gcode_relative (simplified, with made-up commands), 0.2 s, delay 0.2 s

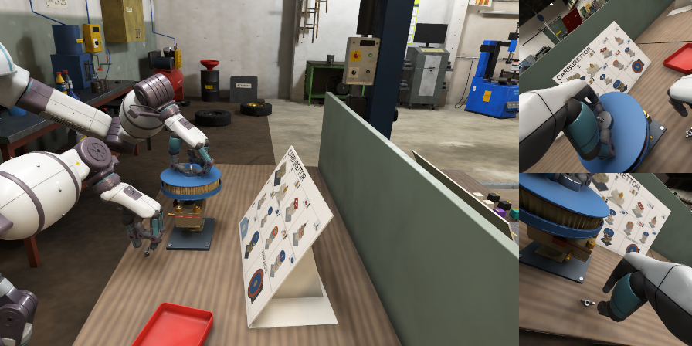R 618 -130 59, -1 0 -100, 98 -22 -1, 9, tips 21 37 153, 23 79 155, 9 54 92. L 719 31 185, 2 0 -100, -93 36 -2, 20, tips 23 -29 133, 25 -86 134, 9 -54 85. Base. Camera 867 -919 578, 5 93 -38, 100 -4 3

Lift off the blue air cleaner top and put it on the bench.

T1 G91 G1 X0.0 Y0.0 Z0.0 A0.0 B0.0 C0.0 S9.6
T2 G91 G1 X0.2 Y-1.3 Z14.3 A0.0 B0.0 C0.0 S5.3
T2 M100 (middle) 0.2 0.1 -1.3
